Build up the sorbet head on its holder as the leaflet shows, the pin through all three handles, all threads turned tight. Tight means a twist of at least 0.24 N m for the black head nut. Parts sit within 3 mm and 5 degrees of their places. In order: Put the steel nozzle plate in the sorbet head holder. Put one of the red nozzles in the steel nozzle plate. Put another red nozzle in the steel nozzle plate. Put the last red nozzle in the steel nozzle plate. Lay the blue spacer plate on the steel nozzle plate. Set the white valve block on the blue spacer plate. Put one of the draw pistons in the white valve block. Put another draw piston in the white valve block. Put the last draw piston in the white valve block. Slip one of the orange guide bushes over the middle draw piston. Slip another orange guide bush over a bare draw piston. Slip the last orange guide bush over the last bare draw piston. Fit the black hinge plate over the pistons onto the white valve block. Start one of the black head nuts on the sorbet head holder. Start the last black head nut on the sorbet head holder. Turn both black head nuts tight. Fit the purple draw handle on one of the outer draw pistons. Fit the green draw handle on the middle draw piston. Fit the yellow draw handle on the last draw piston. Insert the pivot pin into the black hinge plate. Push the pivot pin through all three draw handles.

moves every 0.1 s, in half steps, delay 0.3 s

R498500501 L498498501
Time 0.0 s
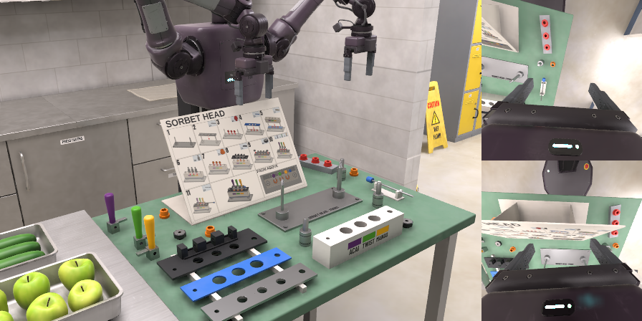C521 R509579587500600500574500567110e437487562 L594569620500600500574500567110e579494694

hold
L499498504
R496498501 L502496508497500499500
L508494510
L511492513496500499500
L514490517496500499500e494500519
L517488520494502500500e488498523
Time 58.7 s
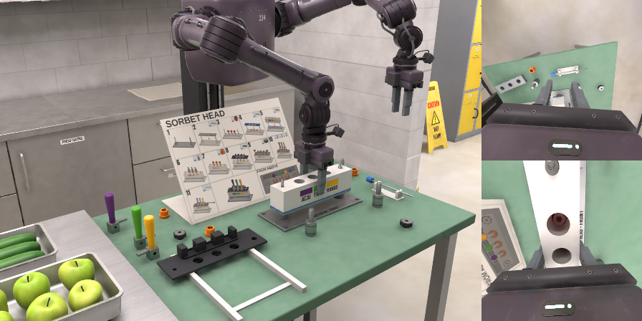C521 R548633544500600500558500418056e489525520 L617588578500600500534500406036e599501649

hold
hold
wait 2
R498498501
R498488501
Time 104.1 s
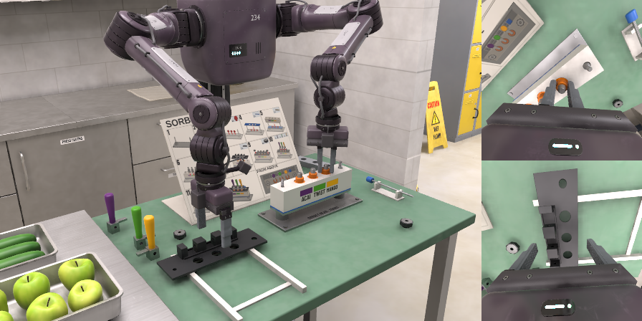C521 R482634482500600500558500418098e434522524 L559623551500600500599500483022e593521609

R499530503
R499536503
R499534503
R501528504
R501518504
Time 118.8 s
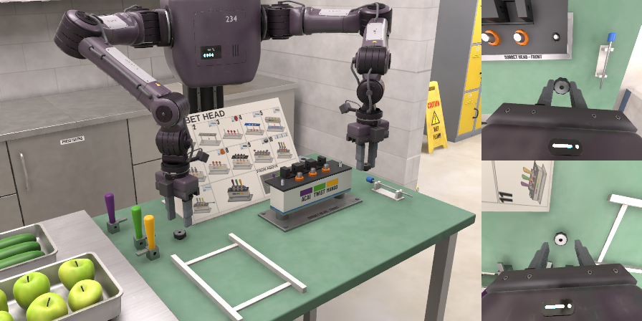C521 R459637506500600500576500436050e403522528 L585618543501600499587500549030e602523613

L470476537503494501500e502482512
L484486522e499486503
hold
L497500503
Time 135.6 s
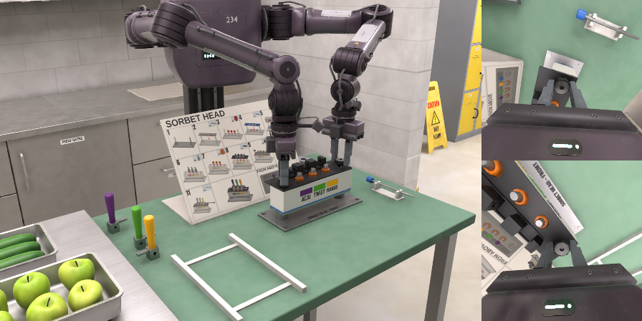C521 R526620528500600500494500400032e459518533 L570620559499600500567501426030e604526620

R494500508500608500500e505498503 L498498501498610501500e498488492
R496500508500610500500e511486507 L498498501498610501500
R497500509500610500500e507498502 L498498501498608501500
R497500509502610499500e507504502 L498498501498608501500e496496495
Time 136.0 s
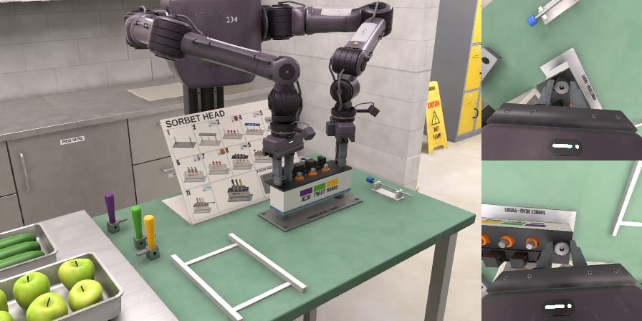C521 R526620528500600500422500438032e456525531 L570620560500600501490501400030e604524619

R497500509502608499500e505506503 L498498501498610501500e500500500
R499500509502608499500e503506503 L498498501499610503500e498486494
R499500509502610499500e506502504 L498498501499608503500
R499500509502610499500e504502501 L498498501499608503500
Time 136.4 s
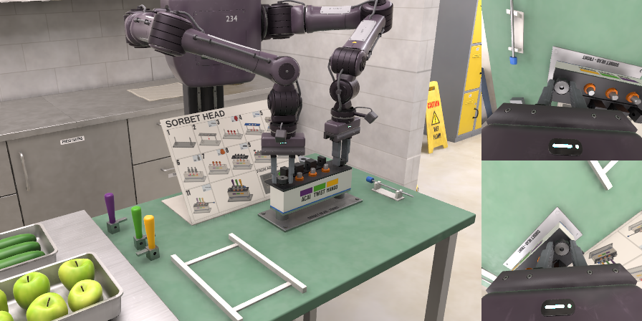C521 R525620527500600499400500506032e457523532 L570620560500600501426501432030e603521618

R501500508502610499500e505502503 L498498501499610503500
R501500508499608498500e503504501 L498498501499610503500
R501500508499608498500e499510498 L498498501501608502500
R500500506499610498500e502506499 L498498501501608502500e498506494
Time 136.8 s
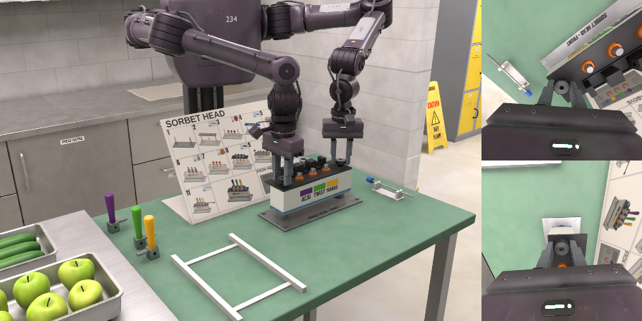C521 R525620528499600500447500584032e457523532 L571620560501600500402500520030e603518617

R500500506499610498500e503500501 L496498501501608502500
R502500506499610498500e505498503 L496498501501610502500
R502500506499610498500 L496498501500610500500
R501500504499600498500 L496498501500602500500
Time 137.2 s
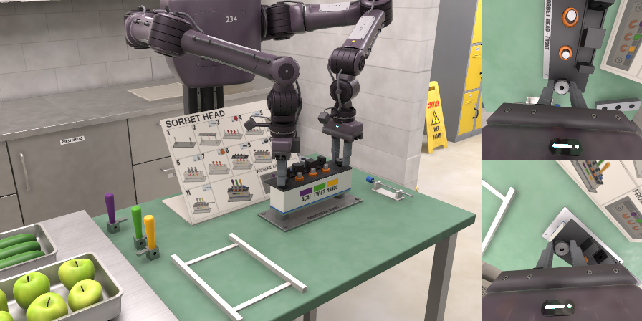C521 R525620528499600500527500596032e457524532 L571620560500600500449500586030e603517617

R499500504500562500500 L496498501501562502500
R499500504500522500500 L496498501500520500500
hold
hold
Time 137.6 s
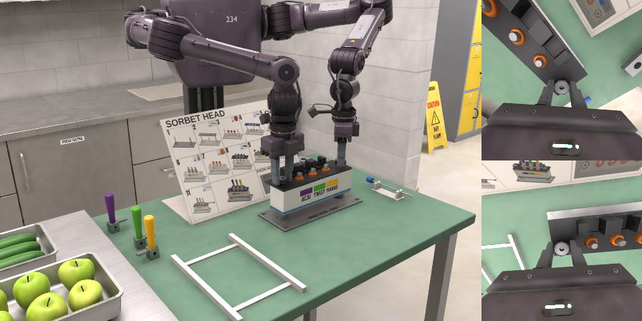C521 R525620528500600500586500552032e456526531 L571620559500600500523500597030e602515617

R499500503500500500512 L497498503500500500514
hold
hold
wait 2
R499498503 L498498501
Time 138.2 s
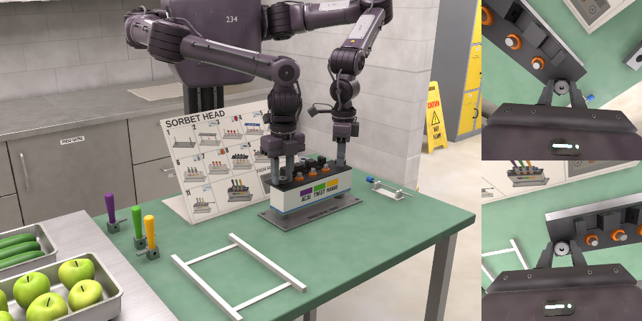C521 R525620528500600500588500548032e456527531 L571620559500600500527500596030e602515616

R499498503500474500500e509488503 L498498501500476500500
R496498501499430498500 L498498501500430500500e498508494
R496496501500402500500 L498498501500400500500
R496496501500394500500 L496498501500392500500
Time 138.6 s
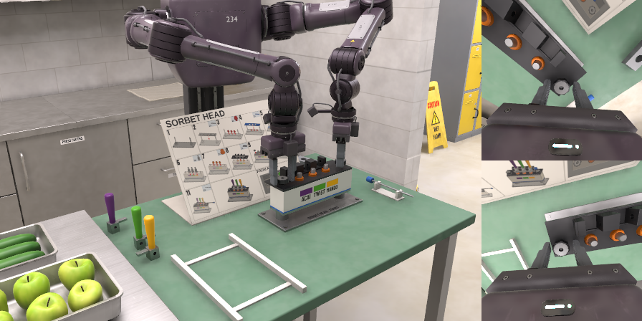C521 R526620528499600500588500548044e456527531 L571620560500600500527500596044e602515616

R497500503502392499500 L497500503500392500500
R498498501502390499500 L498498501500392500500
R498498501500390500500e519468513 L499498503500392500500e499508498
R498498501500392500500 L497500503500392500500
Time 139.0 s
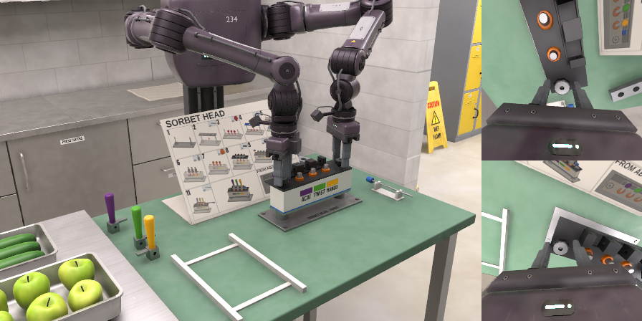C521 R526620528500600500550500587044e458521532 L571620559500600500471500596044e603518617

R496498501500392500500 L496498501500390500500
R496498501499392498500 L498498501500390500500
R496498501500392500500 L498498501500392500500e499510498
R496498501500392500500e511494507 L496498501500392500500
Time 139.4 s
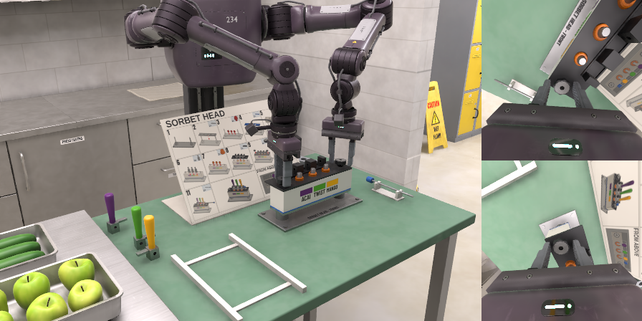C521 R526620528499600500468500595044e460514534 L571620559500600500410500543044e603520618

R496498501502392499500e502506499 L497498503500392500500
R496500501502392499500e505500503 L496498501502392499500
R498500501499390498500e505500503 L496498501502390499500
R497498503500390500500e502508499 L498498501500390500500
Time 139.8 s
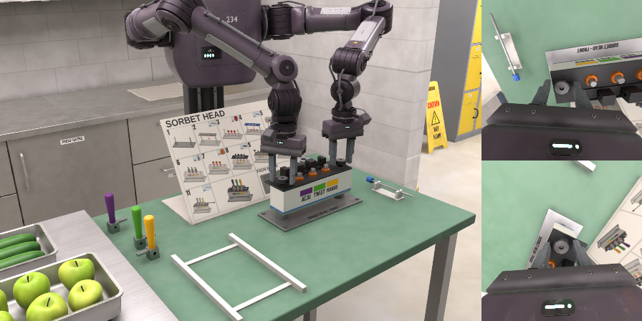C521 R526620528499600500405499530044e462509536 L571620559499600500412499453044e604522619

R497498503500392500500e504512499 L499500503500392500500
R498498501500392500500e504506501 L499498503500392500500
R496500501500392500500e503502501 L499498503500392500500
R496498501500392500500e503502501 L496498501500392500500
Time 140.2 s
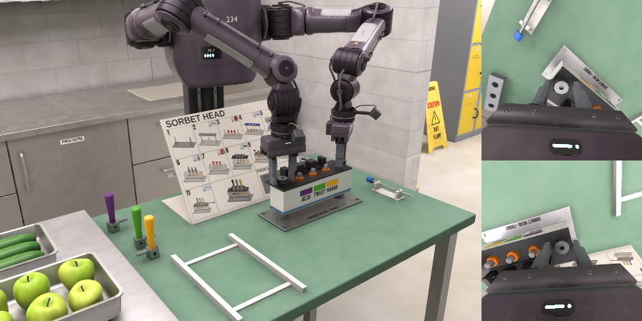C521 R525620528499600500414499449044e462509536 L571620559499600500477500403044e604525620

R498498501502392499500e503502501 L496498501502390499500
R498498501502392499500e504506501 L496498501502390499500
R496498501500390500500e503502501 L498498501500392500500
R497498503500390500500e503496503 L498498501500392500500
